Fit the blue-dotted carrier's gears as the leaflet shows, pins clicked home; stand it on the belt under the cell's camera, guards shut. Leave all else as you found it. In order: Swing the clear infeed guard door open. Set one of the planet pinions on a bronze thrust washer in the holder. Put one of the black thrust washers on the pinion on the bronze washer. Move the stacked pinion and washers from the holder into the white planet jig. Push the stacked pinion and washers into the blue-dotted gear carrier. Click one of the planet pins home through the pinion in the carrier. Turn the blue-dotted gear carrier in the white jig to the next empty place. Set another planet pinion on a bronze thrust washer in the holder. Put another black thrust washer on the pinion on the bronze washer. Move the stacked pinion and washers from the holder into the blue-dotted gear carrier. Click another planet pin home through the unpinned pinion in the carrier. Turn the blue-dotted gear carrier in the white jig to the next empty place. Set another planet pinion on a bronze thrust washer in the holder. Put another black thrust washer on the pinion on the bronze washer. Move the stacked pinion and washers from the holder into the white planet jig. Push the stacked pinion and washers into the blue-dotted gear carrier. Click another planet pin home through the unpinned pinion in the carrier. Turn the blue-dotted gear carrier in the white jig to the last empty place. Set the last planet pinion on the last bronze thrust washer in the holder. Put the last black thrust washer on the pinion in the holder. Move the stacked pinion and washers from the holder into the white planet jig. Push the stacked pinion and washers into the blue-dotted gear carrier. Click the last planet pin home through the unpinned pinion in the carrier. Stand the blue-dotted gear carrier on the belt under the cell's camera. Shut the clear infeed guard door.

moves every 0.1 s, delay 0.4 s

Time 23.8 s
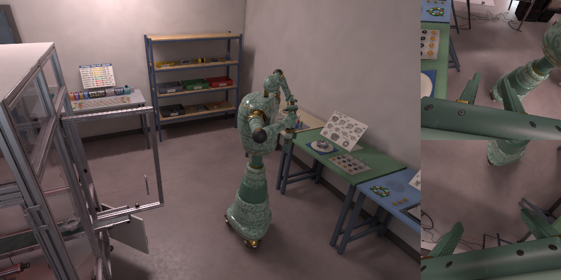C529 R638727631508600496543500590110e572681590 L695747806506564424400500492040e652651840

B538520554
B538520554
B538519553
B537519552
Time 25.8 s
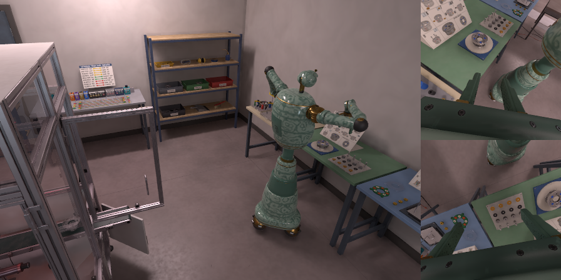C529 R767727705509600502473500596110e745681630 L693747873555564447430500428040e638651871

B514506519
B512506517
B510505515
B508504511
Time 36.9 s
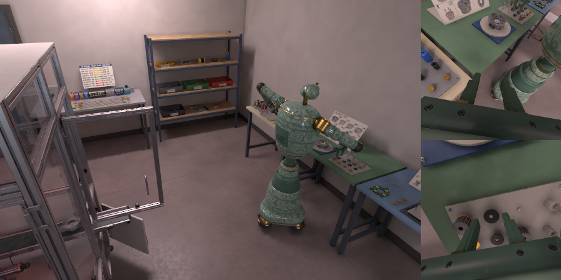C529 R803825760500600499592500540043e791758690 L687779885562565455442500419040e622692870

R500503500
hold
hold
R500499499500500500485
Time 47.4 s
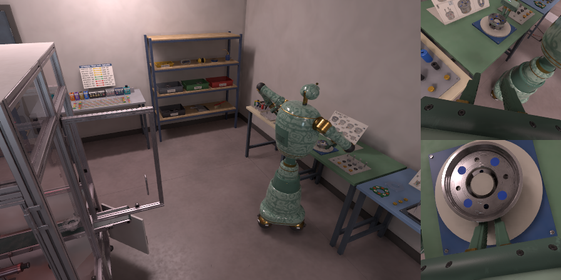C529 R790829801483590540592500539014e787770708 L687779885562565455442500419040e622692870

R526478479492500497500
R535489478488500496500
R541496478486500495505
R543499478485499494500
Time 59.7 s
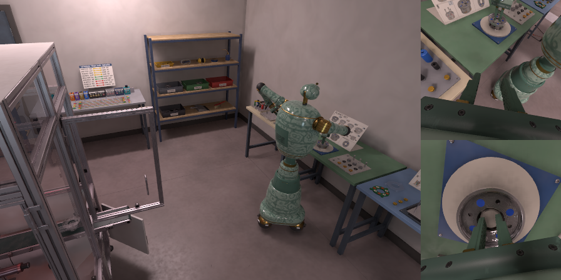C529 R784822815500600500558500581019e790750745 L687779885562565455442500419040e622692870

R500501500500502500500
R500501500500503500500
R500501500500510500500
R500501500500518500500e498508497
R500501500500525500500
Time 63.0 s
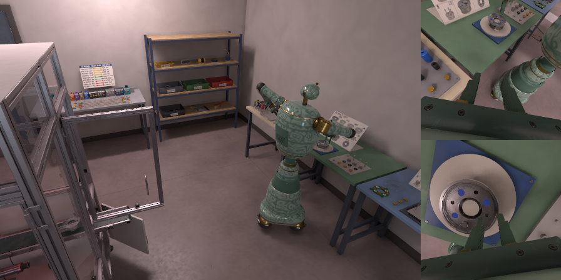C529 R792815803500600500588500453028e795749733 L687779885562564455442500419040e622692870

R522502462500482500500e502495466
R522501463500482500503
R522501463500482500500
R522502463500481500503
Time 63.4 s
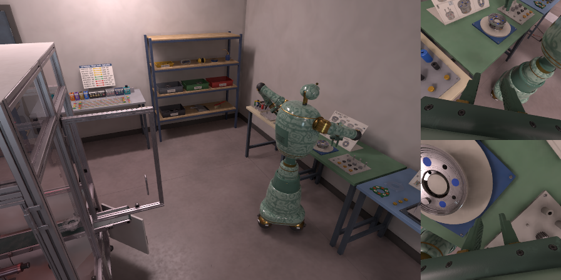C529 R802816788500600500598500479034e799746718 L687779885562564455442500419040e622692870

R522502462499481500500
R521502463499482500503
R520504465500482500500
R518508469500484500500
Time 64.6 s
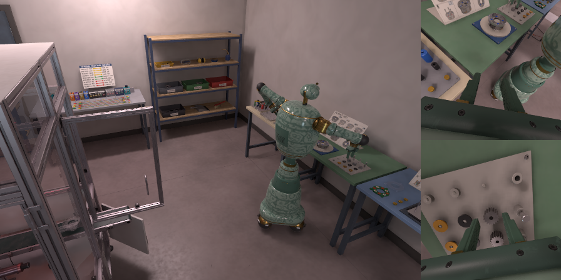C529 R823824752500600500592500539043e797741689 L687779885562565455442500419040e622692870

R501521498
R500520497
R500512499
R500506500
hold
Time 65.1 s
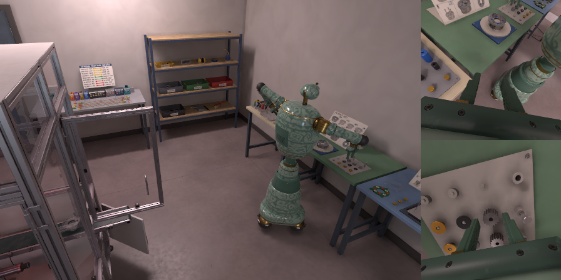C529 R824827751500600500592500539043e797742689 L687779885562565455442500419040e622692870

hold
R499499500500500500485
hold
R500500499
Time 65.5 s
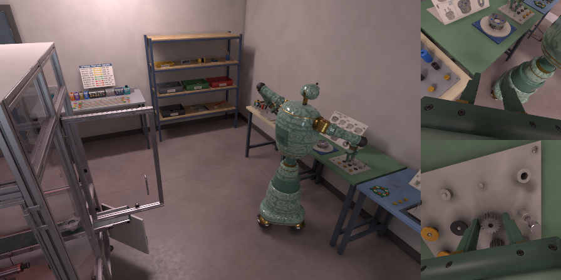C529 R824832751500600500592500539043e797746691 L687779885562565455442500419040e622692870

hold
R500498500
R500487500500500500495
R498475499
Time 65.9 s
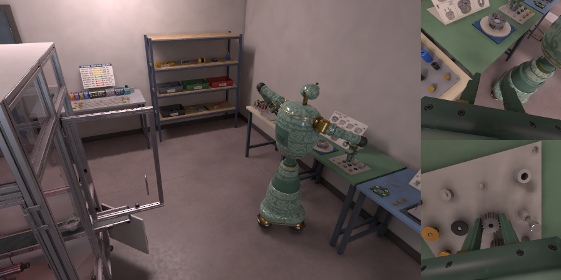C529 R824832751500600500592500539032e797746691 L687779885562565455442500419040e622692870

R487477495
R475485490
R464492486
R459496484
R456498483
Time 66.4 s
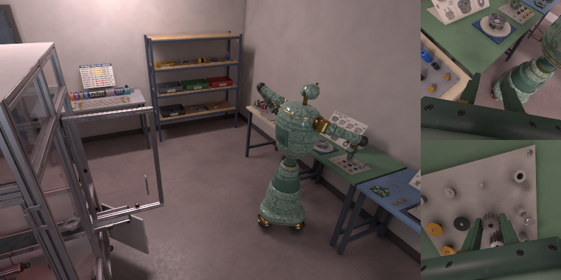C529 R823827751500600500592500539032e797743689 L687779885562565455442500419040e622692870

R458500484
R469506488
R483510493
R493508497
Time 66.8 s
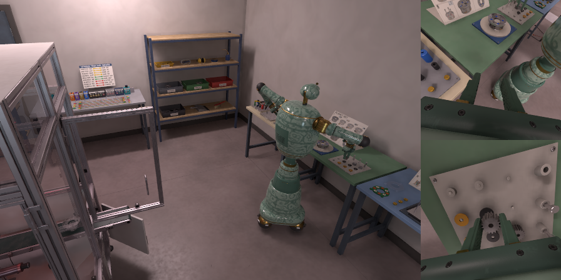C529 R810822745500600500592499539032e794740679 L687779885562565455442500419040e622692870

hold
R499500500
hold
R500500500
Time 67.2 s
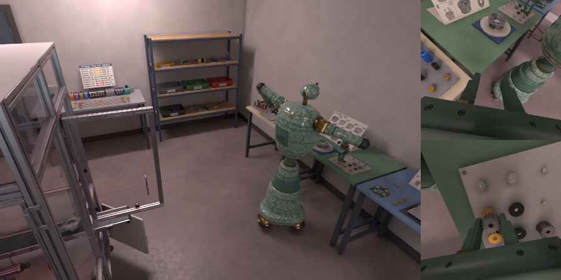C529 R797824740500600500592500539032e790741673 L687779885562564455442500419040e622692870

R500503499
R500507499
R500507499
R500505499500500500512
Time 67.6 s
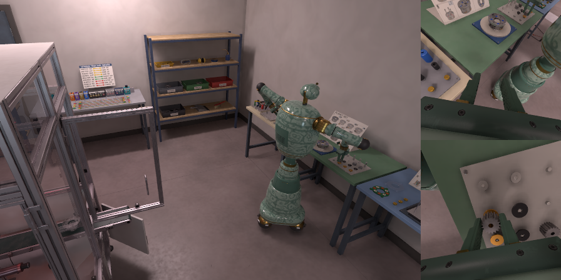C529 R796825740500600500592500539032e790741673 L687779885562565455442500419040e622692870

R500503500
hold
hold
hold
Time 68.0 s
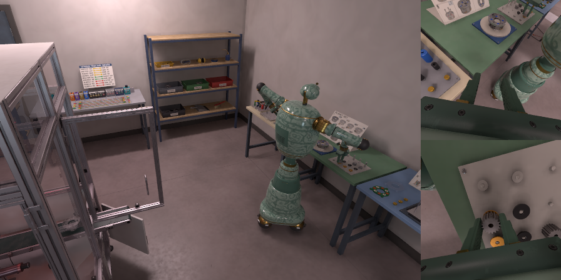C529 R796828739500600500592500539032e790743673 L687779885562565455442500419040e622692870

hold
R501486500
R505475502
R521480509
R536494516
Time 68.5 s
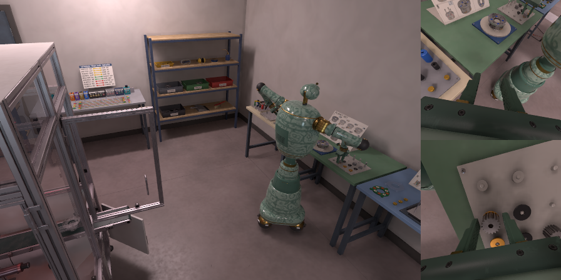C529 R796829739500600500592500539044e790743673 L687779885562565455442500419040e622692870

R533506515
R520513509
R508510503500500499500
R502503500
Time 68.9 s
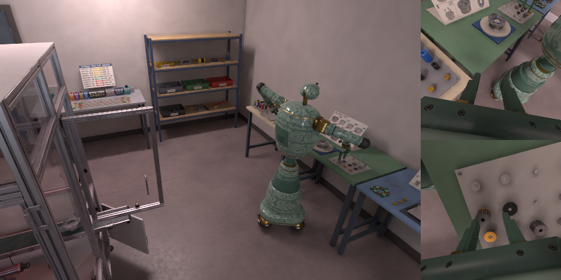C529 R802822742500600500592500539044e791740674 L687779885562565455442500419040e622692870

hold
hold
R501508499
R501515498
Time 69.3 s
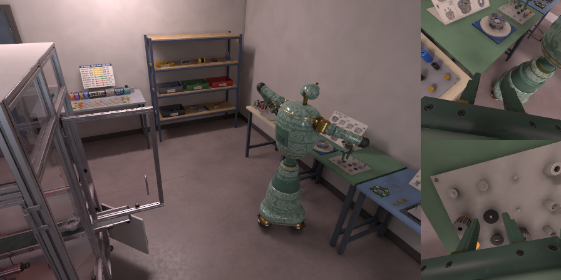C529 R810825746500600500592500539044e794742680 L687779885562565455442500419040e622692870

R500514498
R500507499
R500503499
hold
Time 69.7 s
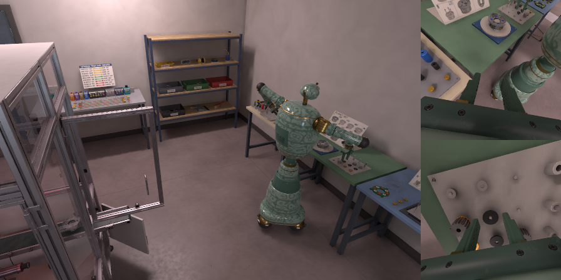C529 R810828745500600500592500539044e794742680 L687779885562565455442500419040e622692870

R499500500
R499500500500500500485
hold
hold
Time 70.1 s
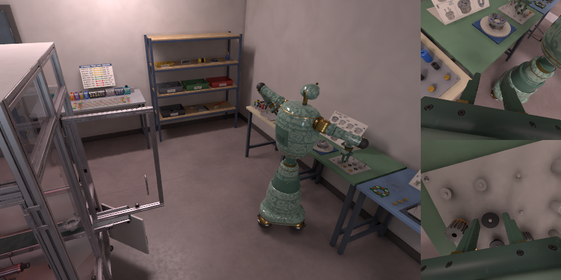C529 R810831745500600500592500539044e794744681 L687779885562565455442500419040e622692870

hold
R500497500
R500487500500500500496
R499476500
R492476497
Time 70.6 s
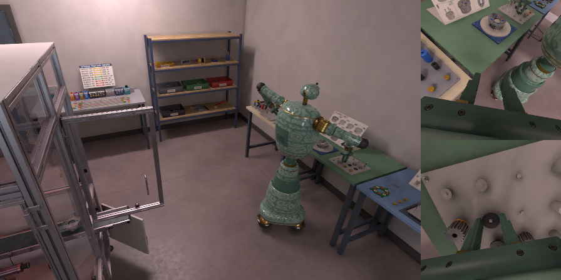C529 R810831745500600500592500539032e794745681 L687779885562565455442500419040e622692870

R483482493
R474491490
R469497489
R475503491
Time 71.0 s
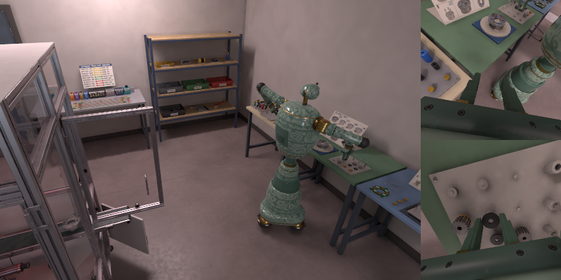C529 R810824745500600500592500539032e794742680 L687779885562565455442500419040e622692870

R485506494
hold
R498501500
hold
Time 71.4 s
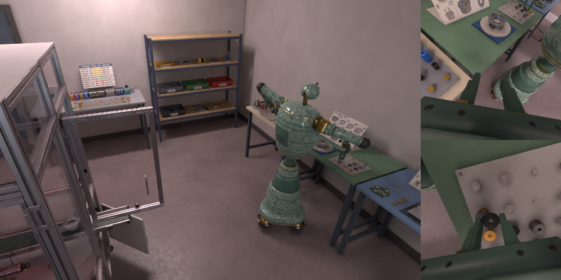C529 R798821741500600500592500539032e791739673 L687779885562565455442500419040e622692870

hold
R500503498
R500507497500500500510
hold
hold
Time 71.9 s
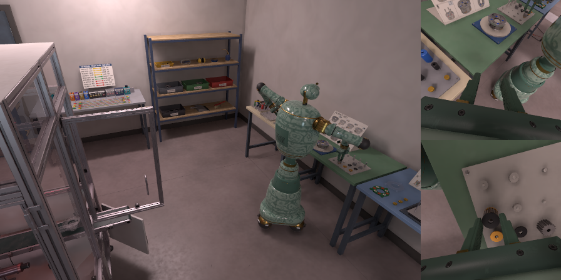C529 R796822740500600500592500539032e790740672 L687779885562565455442500419040e622692870

hold
R500501500
R501506500
R500512499
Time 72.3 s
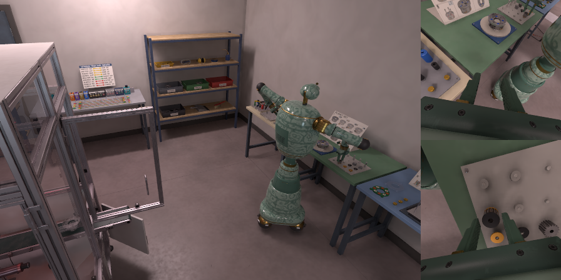C529 R796824739500600500592500539042e790741672 L687779885562565455442500419040e622692870

R500515499
R500514500
R500509500
hold
hold
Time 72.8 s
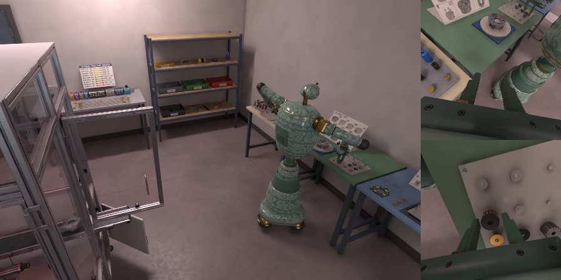C529 R796827739500600500592500539042e790742673 L687779885562565455442500419040e622692870

hold
R499499500500500500483
hold
R500500500
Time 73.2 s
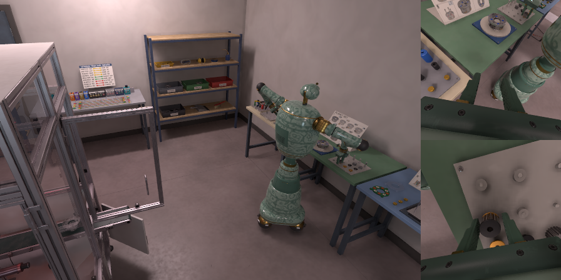C529 R796831739500600500592500539042e790744674 L687779885562565455442500419040e622692870

hold
R500497500
R500491500
R500490500500500500490
R500494500
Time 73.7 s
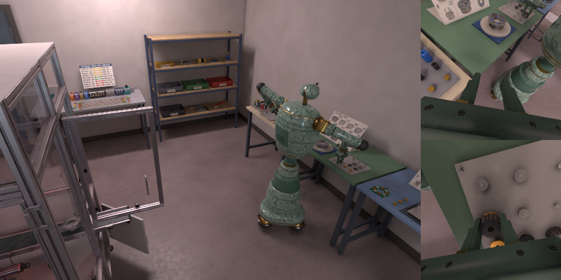C529 R796831739500600500592500539032e790744673 L687779885562565455442500419040e622692870

hold
R500499499
hold
hold
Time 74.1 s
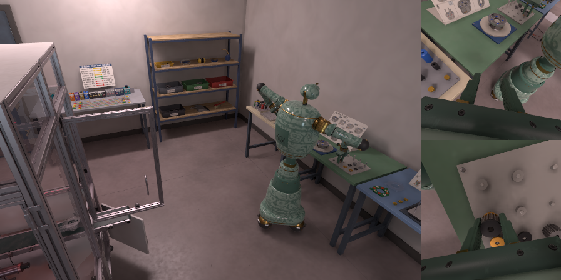C529 R796828739500600500592500539032e790743673 L687779885562565455442500419040e622692870

hold
R500499500
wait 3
R499495512
R499491525
R498492538
R498496547500499500500
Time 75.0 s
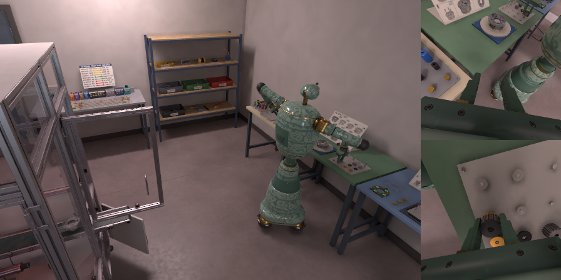C529 R796828739500600500592500539032e790743673 L687779885562565455442500419040e622692870

R498499551
R498499551
R497499551501499499500
R497499550
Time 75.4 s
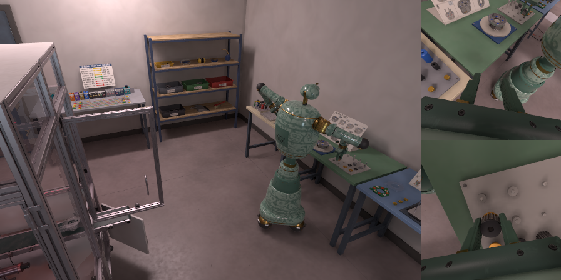C529 R796826748500600500592500539032e793744680 L687779885562565455442500419040e622692870

R498499551501499500500
R498499548500499500500
R498499541
R498500529
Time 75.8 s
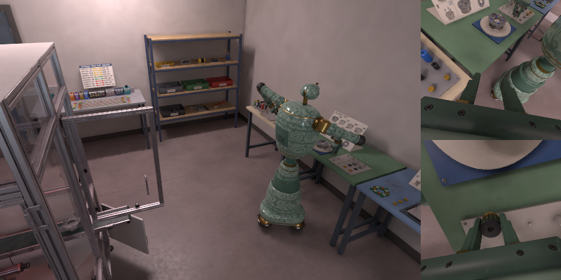C529 R794826770500600499592500540032e798748701 L687779885562565455442500419040e622692870

R499501519
R500503511
R501502505
R500500501501499500500
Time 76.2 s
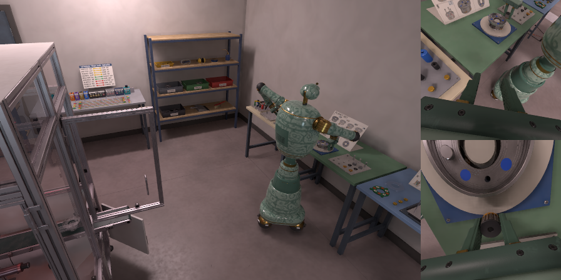C529 R793826791500600499591501541032e797750721 L687779885562565455442500419040e622692870

hold
R500499499500500500500
hold
hold
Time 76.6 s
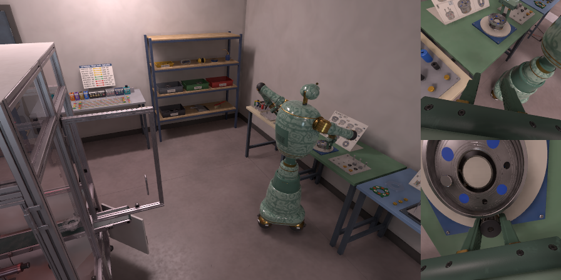C529 R793827797500600499591500541032e796751727 L687779885562565455442500419040e622692870

R500504500
R501509499
R500509499
R500506499500500500512
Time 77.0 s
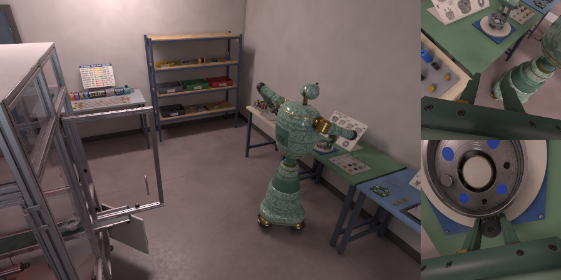C529 R793827797500600500591500542032e796751727 L687779885562565455442500419040e622692870

hold
hold
R500501500
hold
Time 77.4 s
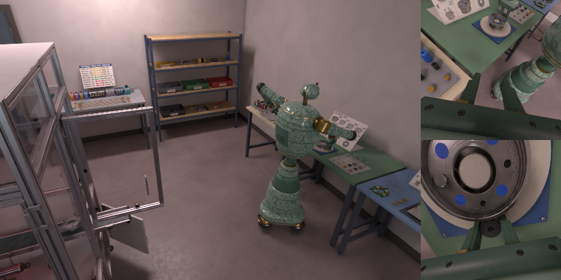C529 R793830797500600500591500542032e795752727 L687779885562565455442500419040e622692870

hold
R505500487501500500500
R510499476503500501471
R508499481
hold
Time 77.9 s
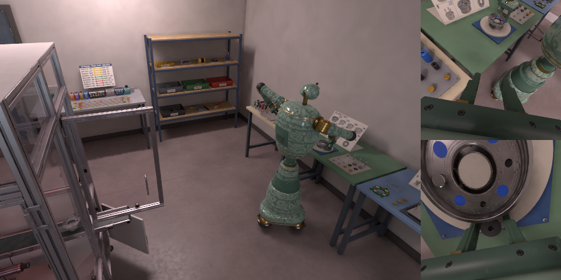C529 R793830796500600500591500542044e795753727 L687779885562565455442500419040e622692870

hold
R499499502
R497500506
R495500511
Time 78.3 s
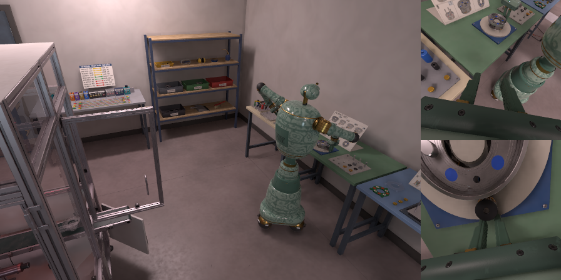C529 R796830790499600503591500542015e797752719 L687779885562565455442500419040e622692870

R494500514
R493500515
R493500514
R493500513501500501500
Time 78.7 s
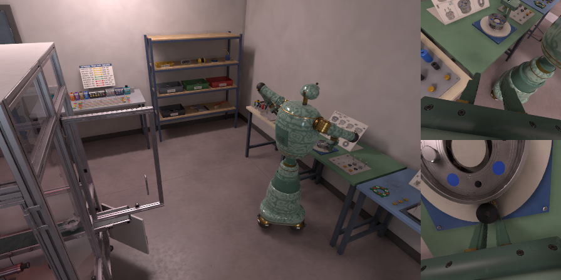C529 R795830792499600502591500542015e796752720 L687779885562565455442500419040e622692870

R496500509506500503500
R498499503510500504500
R500499500513500505500
R500498499514500506500
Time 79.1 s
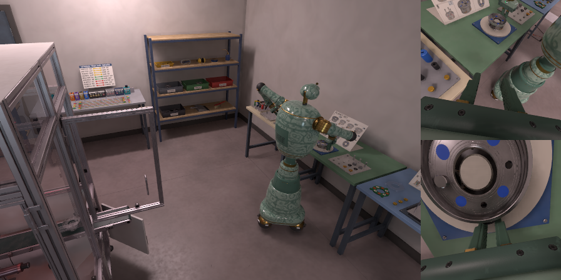C529 R792830798499600502591500542015e795753726 L687779885562565455442500419040e622692870

R500497499513500506500
R500497500513500506500
R500497500513500506500
R500498499512500505500
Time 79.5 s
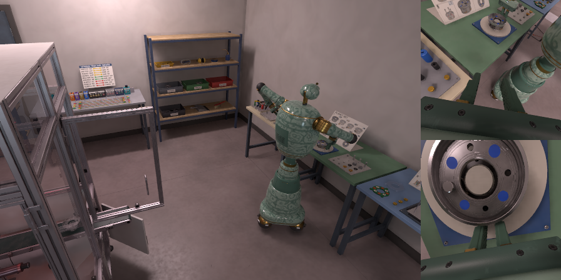C529 R792830799492598517591500542015e795756721 L687779885562565455442500419040e622692870

R500499499508500503500
hold
R500499501
hold
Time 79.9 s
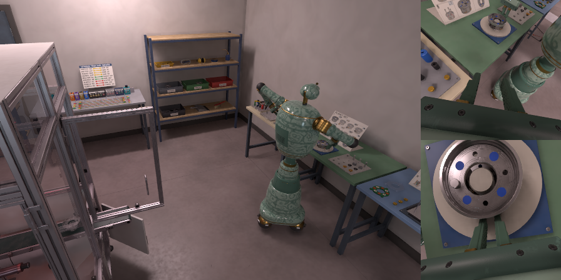C529 R791829799483592535591500542015e793760711 L687779885562564455442500419040e622692870

hold
hold
R499500501
R498501503
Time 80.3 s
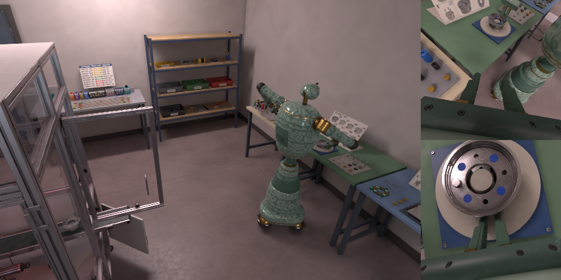C529 R791828800482590540591500542015e792762707 L687779885562565455442500419040e622692870

R498502504
R499502504
hold
hold
hold
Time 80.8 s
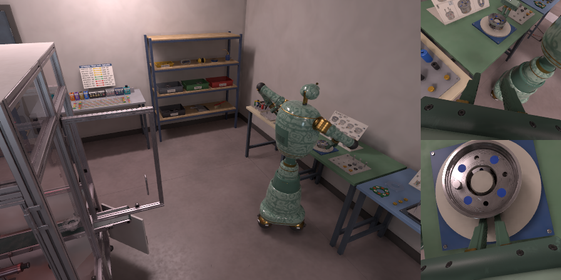C529 R791829800482590540591500542015e792762708 L687779885562565455442500419040e622692870

R504493489
R510484477
R513472473
R515464474499500500503
R524471472495500499500
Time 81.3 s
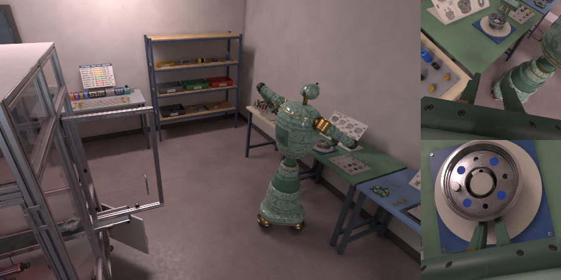C529 R791829801482590539591500542015e792762709 L687779885562565455442500419040e622692870

R534484468490501496500
R541494465488501495500
R544499464487501495504
R545500463486501495500
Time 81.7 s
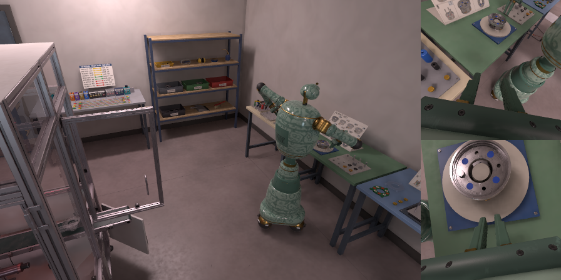C529 R796818791482590539591500542018e795755698 L687779885562565455442500419040e622692870

R546499463486501494503
R546499463486500494500
R543501465486500494500
R531507475490501495500
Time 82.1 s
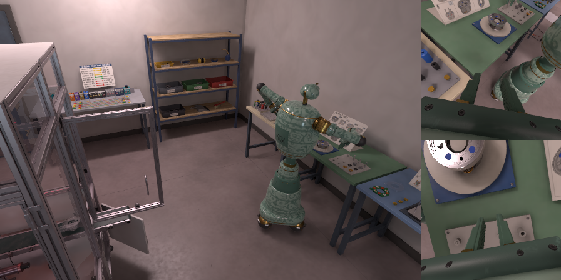C529 R813815777489596525591500541022e798746695 L687779885562565455442500419040e622692870

R518512486494501497500
R508509493
R502503498
hold
